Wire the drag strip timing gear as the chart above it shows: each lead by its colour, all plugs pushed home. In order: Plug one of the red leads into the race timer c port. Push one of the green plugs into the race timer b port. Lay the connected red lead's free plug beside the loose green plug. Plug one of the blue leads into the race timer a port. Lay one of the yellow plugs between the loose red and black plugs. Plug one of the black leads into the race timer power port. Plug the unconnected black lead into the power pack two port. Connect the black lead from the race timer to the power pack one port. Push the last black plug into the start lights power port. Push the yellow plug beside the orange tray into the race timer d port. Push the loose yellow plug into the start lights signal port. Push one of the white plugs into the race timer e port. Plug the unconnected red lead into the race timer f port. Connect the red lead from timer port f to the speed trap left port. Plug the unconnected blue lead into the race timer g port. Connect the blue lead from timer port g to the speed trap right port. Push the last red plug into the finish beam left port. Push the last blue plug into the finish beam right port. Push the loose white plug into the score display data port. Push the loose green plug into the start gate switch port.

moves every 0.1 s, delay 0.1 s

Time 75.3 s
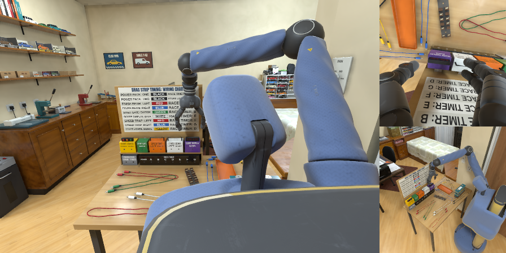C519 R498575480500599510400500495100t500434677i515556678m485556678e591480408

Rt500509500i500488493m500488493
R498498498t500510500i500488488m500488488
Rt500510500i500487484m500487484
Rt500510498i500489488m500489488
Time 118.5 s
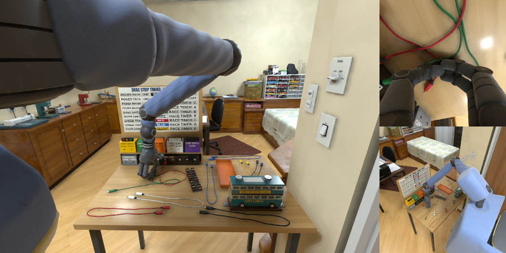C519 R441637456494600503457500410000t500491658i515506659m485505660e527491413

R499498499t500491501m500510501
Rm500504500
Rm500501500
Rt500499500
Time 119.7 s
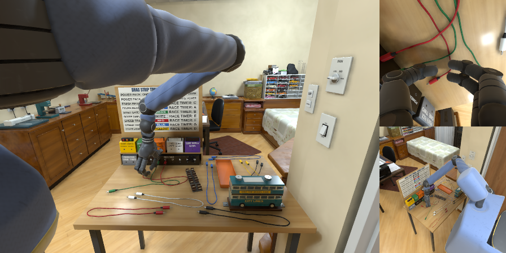C519 R440628457491600505450500413018t500479658i515519660m485519660e530488411

R487481511506526507500t500501501i500499501m500499501e513504491
R487491511507528507500t500501499i500498499m500499499e510511494
R486498511508528507500t500501501i500499501m500500501e506514497
R486502510508528506500
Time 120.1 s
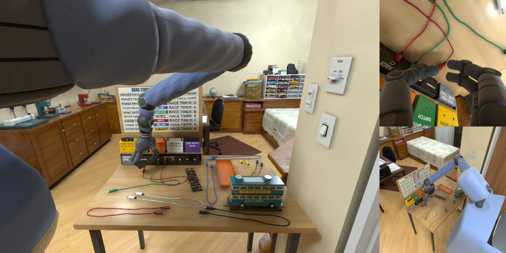C519 R434622463486597518421500439014t500481658i515517660m485518660e534487407

R487501509508526504500t500500501
R489499508507520503500
R492501505505514502500
R496500501503508501500
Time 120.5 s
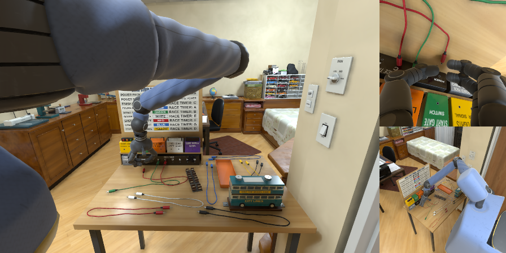C519 R430622467489594532405500469014t500481659i515517661m485518660e533493409

hold
hold
hold
hold
hold
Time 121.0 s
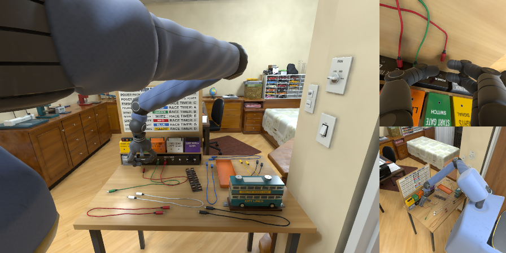C519 R430623468490593534404500473014t500481659i515517661m485518660e532494409

hold
R499502500497500499500
R499506500494501498500e487498508
R498510500490502497500e480499512
R497511499487503496500
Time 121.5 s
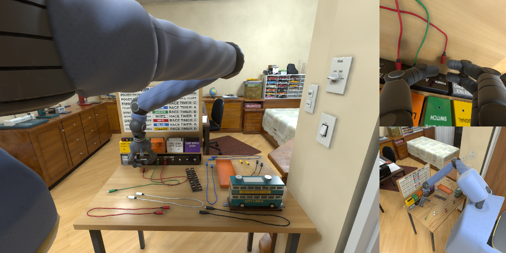C519 R430625468492596529403500474014t500481659i515517661m485518660e529493411

R498512499487503496500
R498515498488503496500
R499513499491502497500
R499513499494501498500
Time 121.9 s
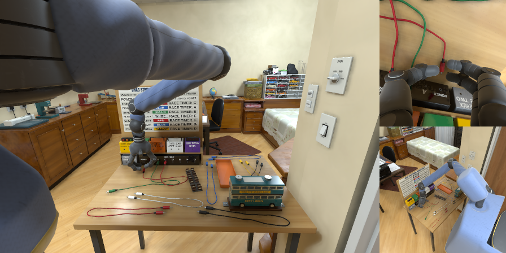C519 R429631467497599511402500478014t500481659i515517661m485518660e520495417

R499512499
R499511499
R500507499
hold
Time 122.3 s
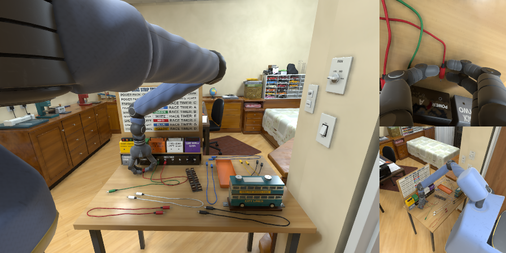C519 R429637467499600507402500479014t500481659i515517661m485518660e516499419

hold
R499498499
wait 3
Rt500505500i500494500m500494500
hold
R499498498i500494500
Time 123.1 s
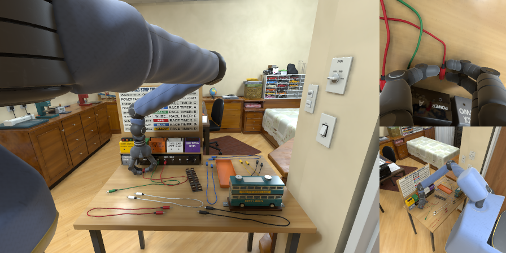C519 R429637467499600507402500479009t500483659i515515661m485516661e516499419

Rt500501500i500494499
Rt500502498i500497498m500497498
R499499499t500503498i500497498m500496498
Ri500497498
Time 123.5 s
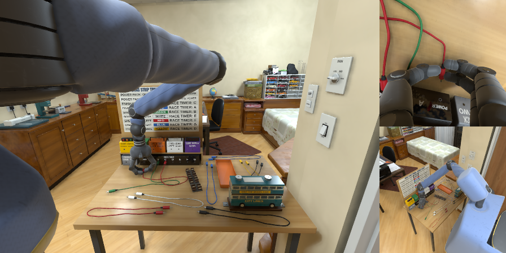C519 R429637467499600507402500479005t500485659i515511661m485513660e516499419

hold
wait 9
Ri500498499
Rt500500499i500502499m500501499
Rt500496500i500506500m500505500
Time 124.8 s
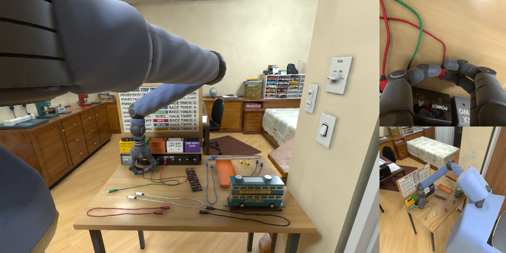C519 R429637467499600507402500479004t500485659i515511660m485512660e516499419

Rt500495500i500507500m500506500
Ri500506500m500505500
hold
hold
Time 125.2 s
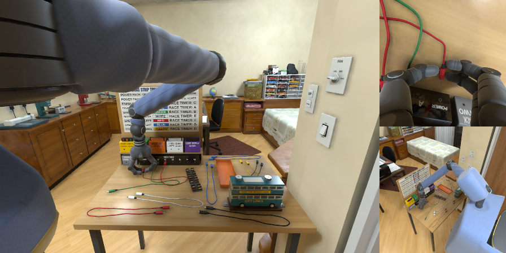C519 R429637467499600507402500479015t500480659i515518660m485518660e516499419

hold
R499498499
R499497499
hold
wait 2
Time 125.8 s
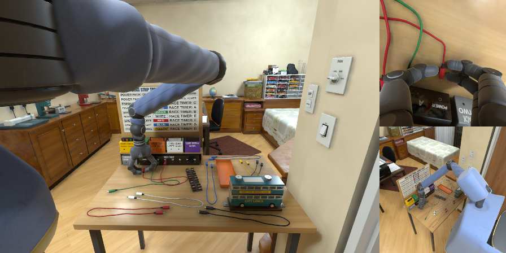C519 R429637467499600507402500479016t500480659i515519660m485519660e516499419

Rt500506500i500495500m500495500
hold
Rt500506500i500495500m500495500
Rt500504500i500495500m500495500
Rt500503500i500495500m500495500
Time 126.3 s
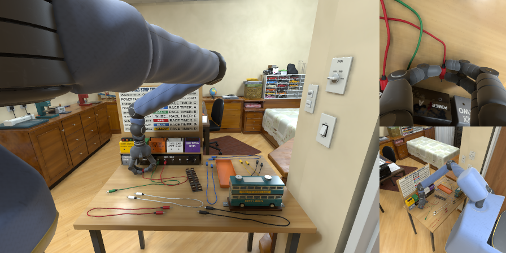C519 R429637467499600507402500479005t500486659i515513660m485514660e516499419

Rt500498500i500495500m500500499
Rt500501498i500499499m500498498
Rt500506495i500496497m500495496
Rt500506496i500498498m500496498
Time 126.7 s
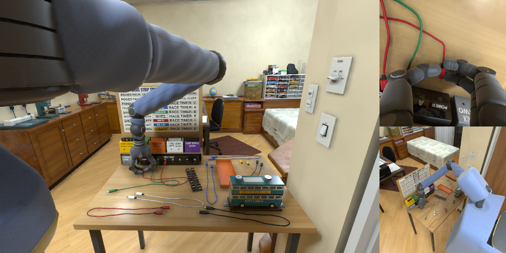C519 R429637467499600507402500479004t500485659i515510660m485513660e516499419

Rt500506497
Rm500495498
Rt500507497i500497498m500494498
Ri500496498
hold
Rt500508496i500495497m500492497
hold
Rt500509495i500493496m500491496
hold
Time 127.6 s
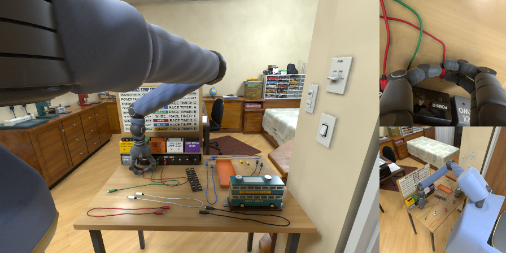C519 R429637467499600507402500479004t500486659i515511660m485514661e516499419

hold
R499488498500499500500t500510494m500490495e500493500
R497477496500497500500e501485500
R493472489500489500500t500511493i500492495m500489494
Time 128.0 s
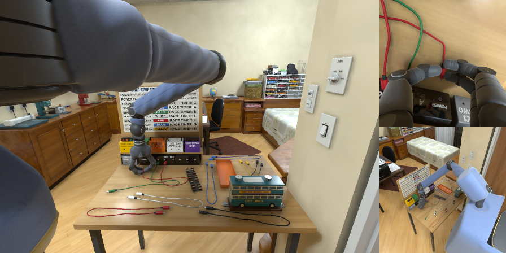C519 R429635467499600507402500478004t500486659i515511660m485514661e517498419

R490476478500479500500
R487482473500473500500
R485492471499470499500
R484498471499469500500e495495503
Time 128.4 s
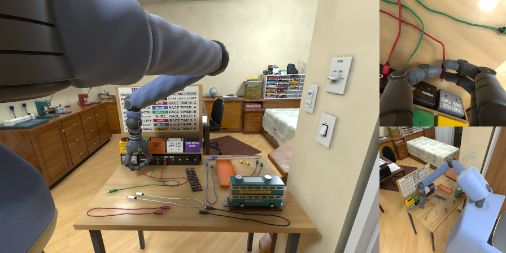C519 R425626459497600507411500453003t500486659i515511660m485514661e518490418

R485499470499469500500e496495503
R486499470500470500500e496496502
R486498470500470500500e494496503
R485499469499470500500e492497504
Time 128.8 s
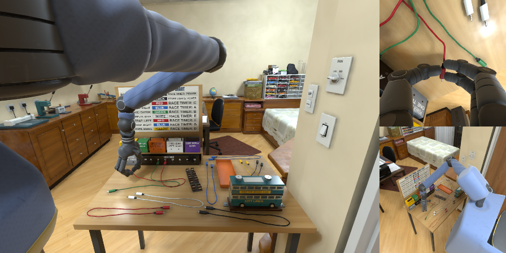C519 R419625447495600505442501419003t500486659i515511660m485514661e516488420

R484497470499470500500e492497504
R485500470499470500500e489499505
R486499470500470500500e489497505
R485498470500469500500e487494506
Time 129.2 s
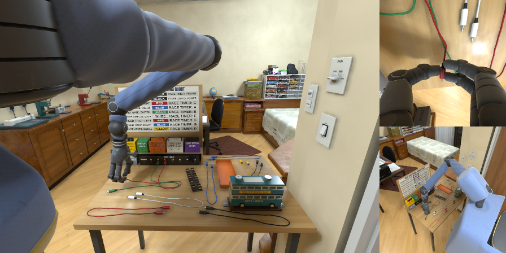C519 R413626435494600501483500401003t500486659i515511660m485514661e512486422

R485499470499470500500
R485499470499470500500
R485501470499470500500
R486507473500472500500e483502507
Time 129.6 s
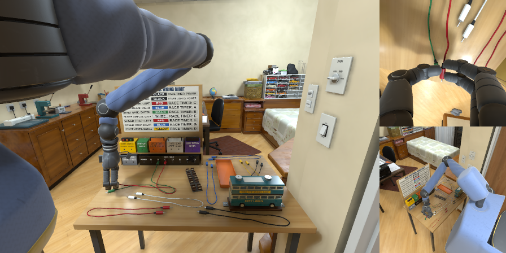C519 R406626422494600498529500404003t500486659i515511660m485514661e504484425

R487513476500475501500e481506507
R491516481500481500500
R494517486500488500500
R497517492499494500500
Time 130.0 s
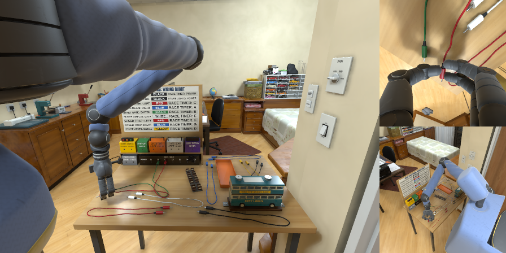C519 R401631412495600496561500421003t500486659i515511660m485514661e496486429

R499514497
R500508499
R499502499501500500500
hold
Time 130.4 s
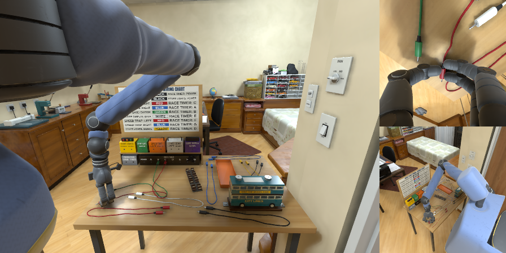C519 R401637410495600495565499424003t500486659i515511660m485514660e494491429

hold
Rt500509495i500493496m500491496
Rt500503499i500498499m500497499
Rt500499500i500501500m500501500
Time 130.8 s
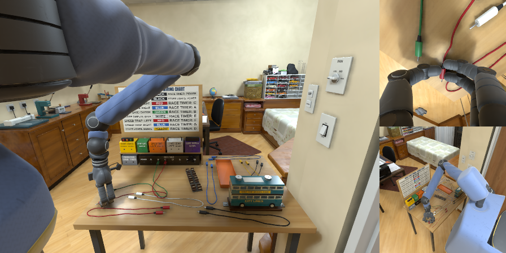C519 R400637410495600496565500424003t500486659i515511660m485514660e494491429

Rt500498500i500502500m500502500
Rt500496500i500504500m500504500
Rt500495500i500505500m500505500
Rt500493500i500509500m500506500
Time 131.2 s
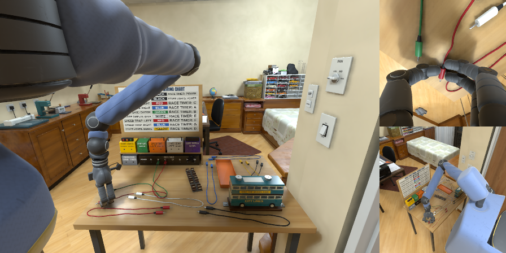C519 R400637410495600496565500424009t500483659i515513660m485516660e494491429

Ri500507500
hold
hold
hold
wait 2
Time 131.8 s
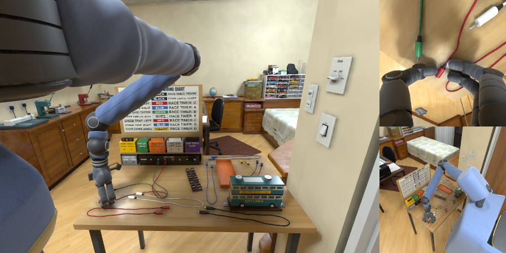C519 R400637410495600496565500424021t500477659i515521660m485521661e494491429

hold
R500489500
R502478501t500506500i500496500m500495500
R510471504501502500500t500507500i500495500
R519469509501504501500i500495500m500494500
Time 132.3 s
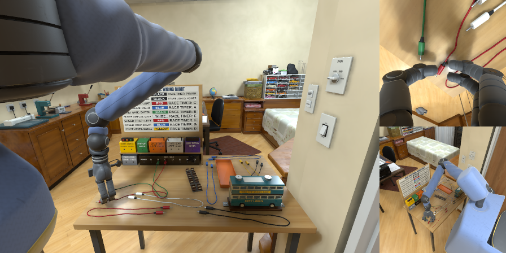C519 R402631411495600496565500424017t500480659i515519660m485519661e495488429

R533469516502508502500t500504500i500495500m500494500e546476480
R546472522503510502500t500503500i500495500m500494500e559476472
R553483524504512502500t500503500i500495500m500494500e563486467
R557493524505513501500t500504500i500495500m500494500
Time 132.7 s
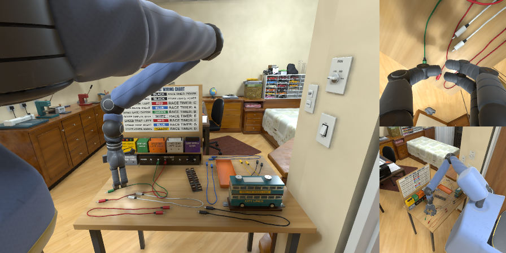C519 R418619419492600501555505417005t500486659i515513660m485512661e514478420

R559499524505513501500t500504500i500495500
R559499525505513501500t500504500i500495500e558504458
R558499525505512501500t500501499i500499499m500498499e550502459
R558499525506513500500t500504497i500496498m500495498e546502459
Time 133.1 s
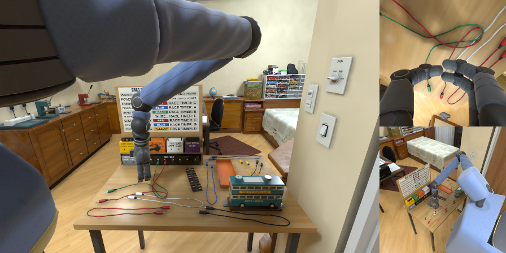C519 R443619429491599509538512408000t500490659i515508660m485508661e539477403

R557498524506513500500t500508494i500493496m500492495e542504459
R558499524506513500500t500511493i500491495m500491494e540505458
R558499525506513500500t500508495i500494496m500494496e539517456
R558499525506513499500t500503499i500498499m500498499e539532453
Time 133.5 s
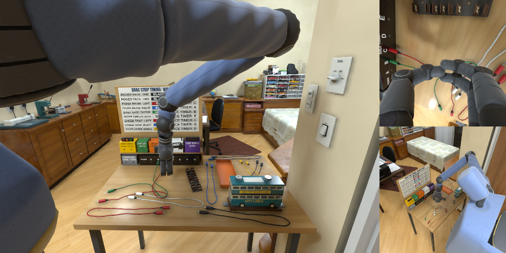C519 R469619440493598519520520404000t500494656i515504658m485504658e557478385

R559499524505513499500t500499501i500501501m500500501e533528456
R560498525506513499500t500497501i500502501m500502501e525513465
R557498526506513498500t500498501
R555499525506513498500
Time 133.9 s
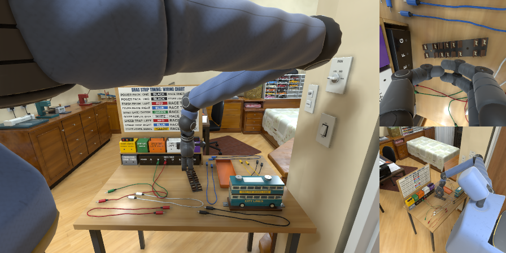C519 R495619451498596527501527404000t500492657i515506659m485505659e570486366

R549501524505512498500t500501500m500499500
R541502523504510498500m500499500e504503493
R528504525503506499500i500499500e499502503
R518507526503504499500e495502511
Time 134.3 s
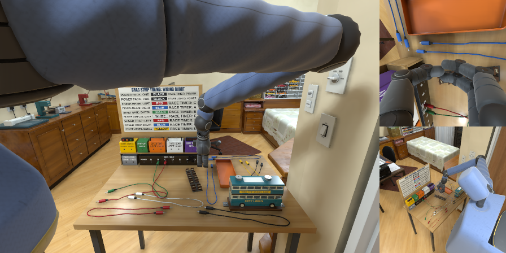C519 R515620461504595532487532406000t500492657i515506659m485505660e574488359

R510509522502503499500e493504514
R506507519
R503503511501501499500
hold
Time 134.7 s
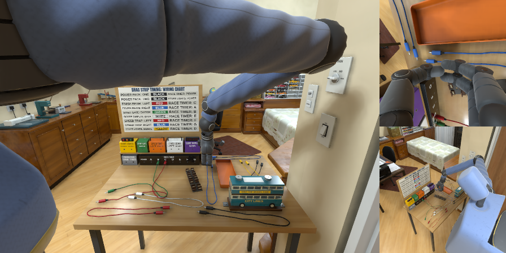C519 R521624471506594533484533407000t500492657i515506659m485505660e572489364

hold
hold
hold
hold
R499498499
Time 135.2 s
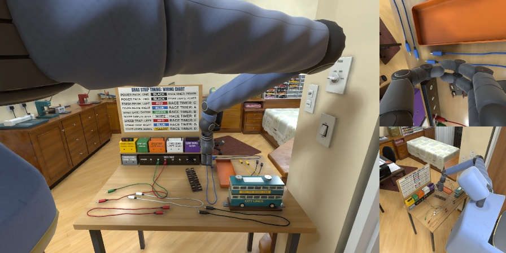C519 R521624471506594534484534407000t500492657i515506659m485505660e571489364

hold
hold
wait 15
R500501509
R501503519500501500500
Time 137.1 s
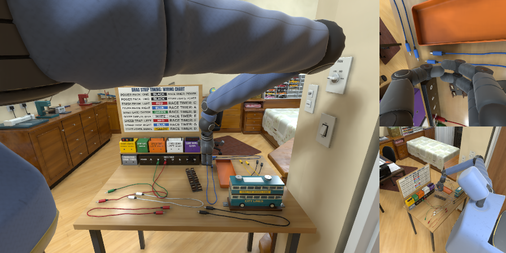C519 R521624471506594534484534407000t500492657i515506659m485505660e571489364

R500505525
R501505527501501500500
R501504527501501500500
R502504526501502500500e486503521
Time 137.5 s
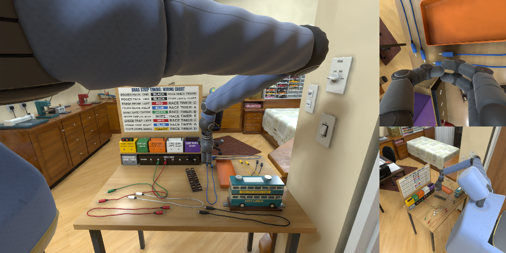C519 R521627481506594533482534408000t500492657i515506659m485505660e567490372

R501504525
R501505523
R501506514500501499500
R499507506
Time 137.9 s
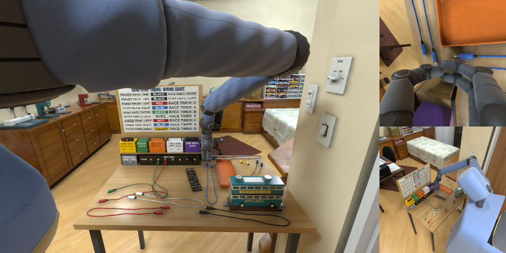C519 R523630492507594534481534408000t500492657i515506659m485505660e561491380

R499507501
R499507499
R499504499
hold
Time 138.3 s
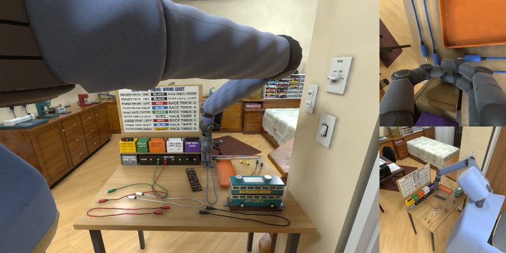C519 R523634494507594533480534408000t500492657i515506659m485505660e560493382

hold
hold
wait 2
R499497500
hold
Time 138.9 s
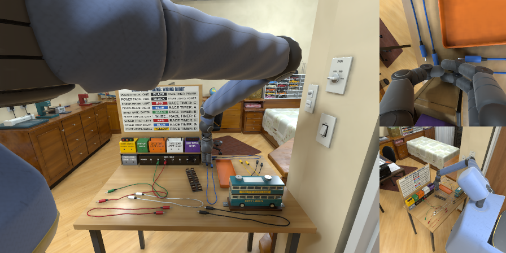C519 R523634494507594533480534408000t500492657i515506659m485505660e559494383

hold
R498498499
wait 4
R499499499
hold
R499499499
R499499498
R499500493500501500500
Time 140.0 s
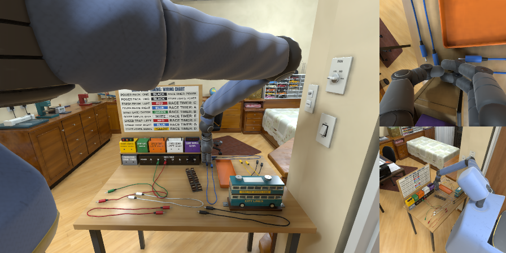C519 R523634494507594533480534408000t500492657i515506659m485505660e559494383

R499500486500502500500
R500499482500504500500
R500499481500506500500
R500499482500509500500
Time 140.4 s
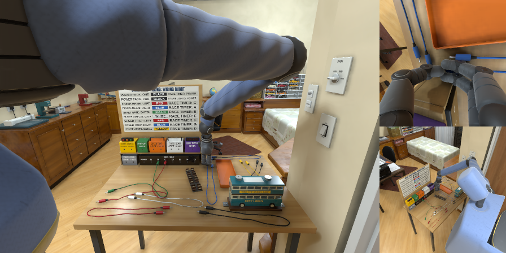C519 R523635489509594533477534409000t500492657i515506659m485505660e561494380

R500500482500512500500
R502500482500515500500
R502500482500517500500
R501500482500519499500
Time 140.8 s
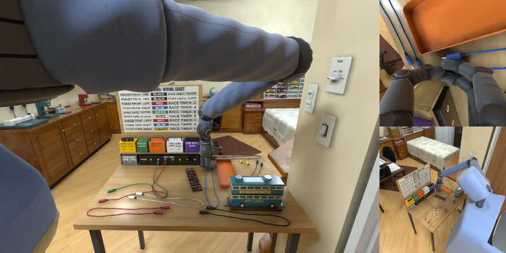C519 R523635482514594531460534415000t500492657i515506659m485505659e563495377

R500500482499519499500
R500499482499519500500
R500499482500519500500
R500499484500516499500
